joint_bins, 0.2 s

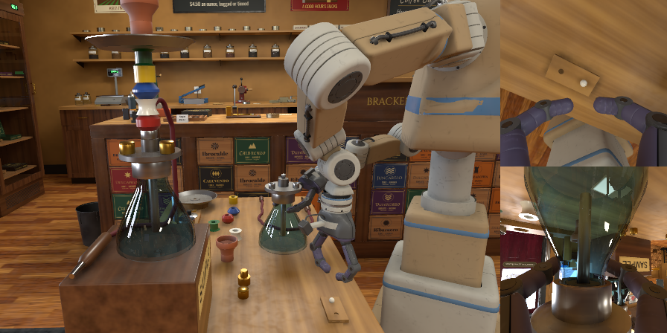R joints 21 0 -55 76 -14 -23 -72, 402 141 120, 45 77 -46, -86 50 0, 48, tips 0 -33 146, 0 32 146. L joints 75 64 -124 127 -51 -34 -67, 192 361 67, 1 0 -100, 87 -50 0, 21, tips 0 19 130, 0 -19 131. Torso joints 505. Base. Camera -4 1048 462, 48 -85 -22, -87 -49 -1

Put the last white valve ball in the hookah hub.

128 128 128 128 128 128 128 68 128 128 128 128 128 128 128 128 128 128 127 128 129 43 128 128 128 128 128 128 128 128 128 128
